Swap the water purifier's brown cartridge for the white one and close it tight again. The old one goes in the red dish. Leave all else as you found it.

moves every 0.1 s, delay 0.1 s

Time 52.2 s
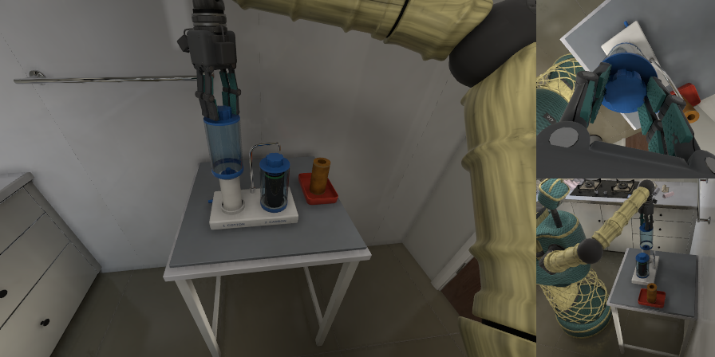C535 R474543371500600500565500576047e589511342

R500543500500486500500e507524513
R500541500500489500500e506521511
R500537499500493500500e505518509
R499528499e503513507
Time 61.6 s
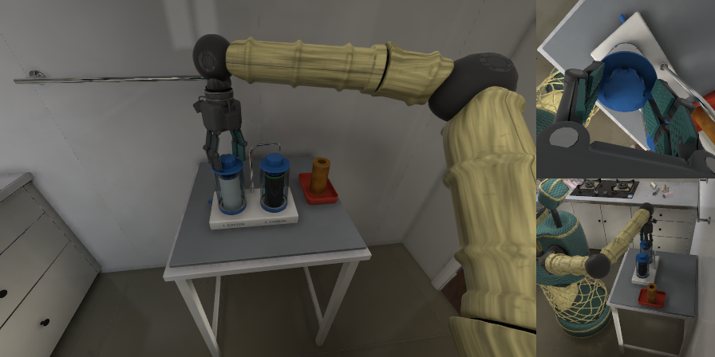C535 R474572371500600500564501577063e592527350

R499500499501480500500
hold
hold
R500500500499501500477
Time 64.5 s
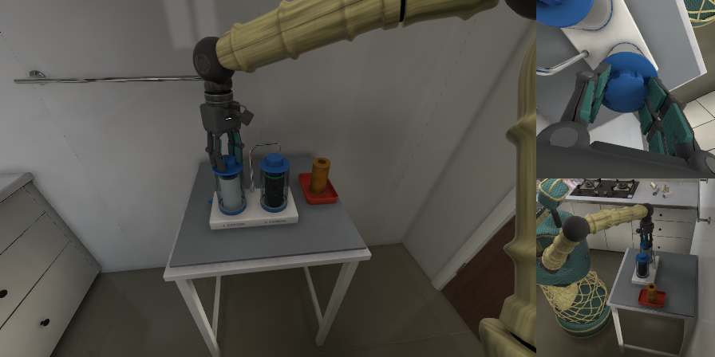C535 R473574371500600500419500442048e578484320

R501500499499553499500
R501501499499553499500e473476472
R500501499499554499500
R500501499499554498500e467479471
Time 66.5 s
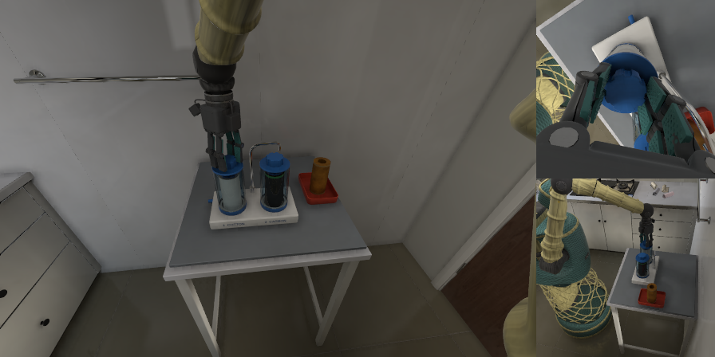C535 R474574371500600500560500580047e522463275

hold
hold
hold
R500498500500500500520
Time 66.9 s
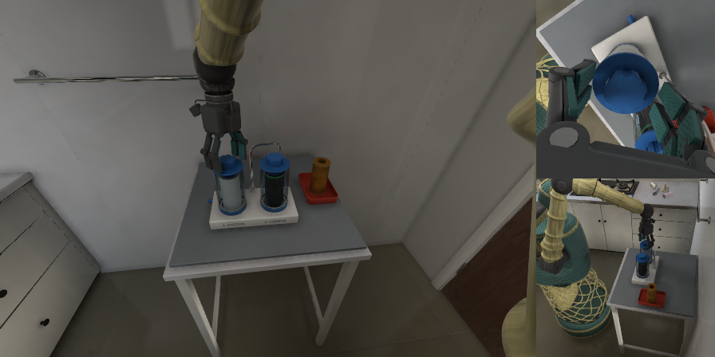C535 R474574371500600500561500579080e522463275

R500492500500497500500
R500485500500493500500e511496499
R500474499500489500500e517494498
R501466497500485500500e521493495
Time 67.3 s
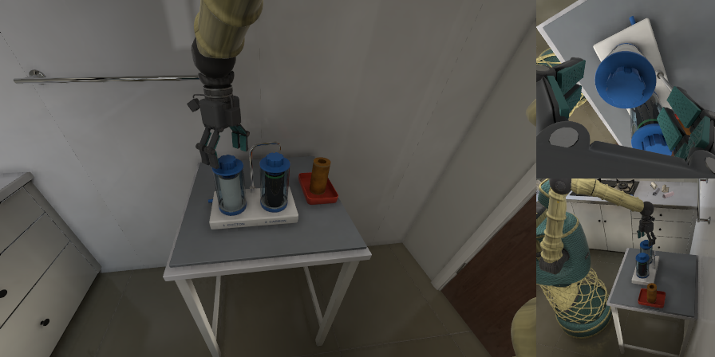C535 R474569371500600500555500583100e524463275

R502462492500483500500e524491491
R503462486500482500500e526491488
R503466479500482500500e527491484
R504473474500484500500e535492488
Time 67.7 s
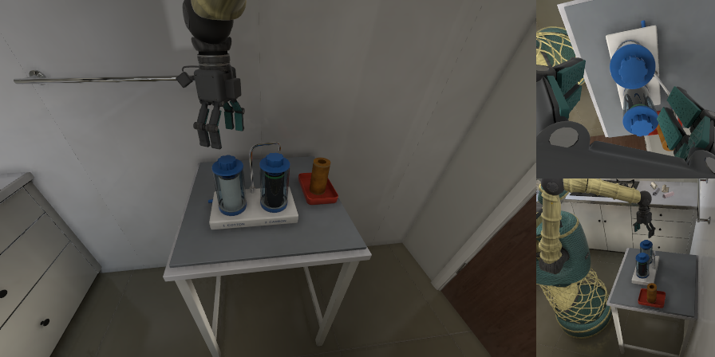C535 R475552365500600500529500596100e537458269

R504483477500488500500e537494496
R504491484499492500500e531497502
R502496492499495500500e517500503
Re506500502
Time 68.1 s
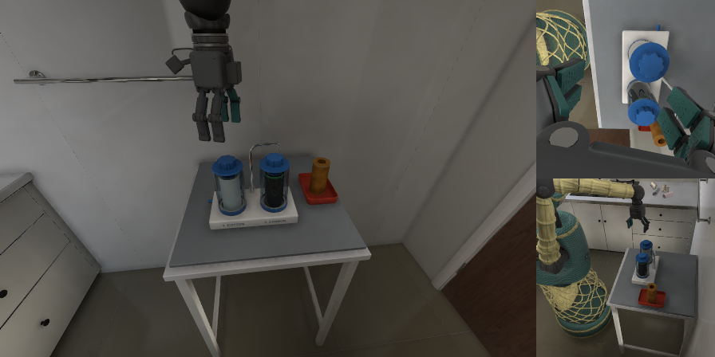C535 R476546358500600500515500599100e550456268

hold
hold
hold
hold
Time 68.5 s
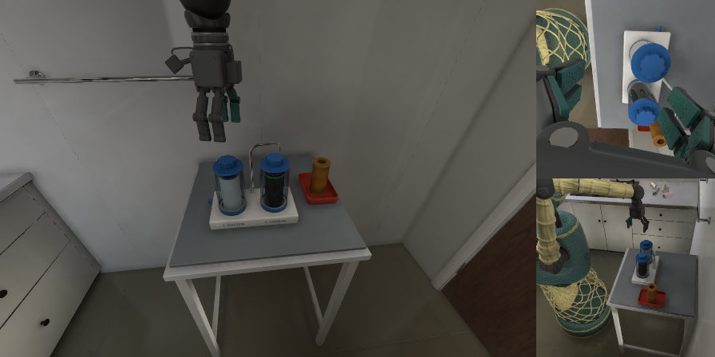C535 R477546358500600500515500599100e550456268

hold
hold
hold
hold
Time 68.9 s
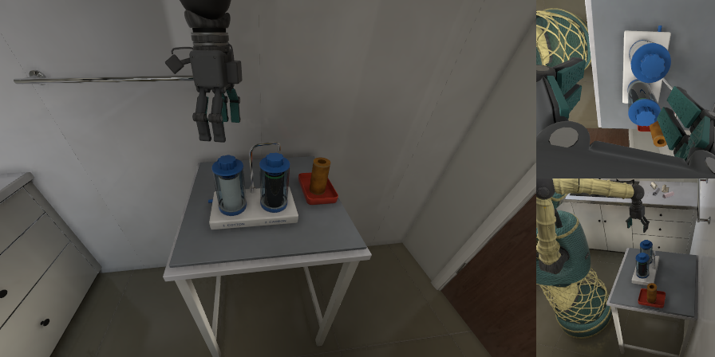C535 R477546358500600500515500599100e550456268

hold
hold
hold
hold
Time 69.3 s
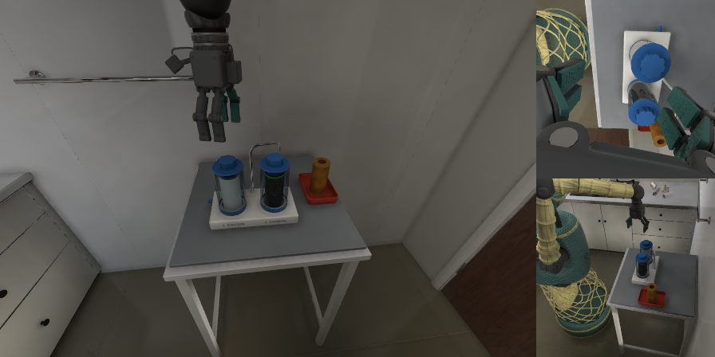C535 R477546358500600500515500599100e550456268

done
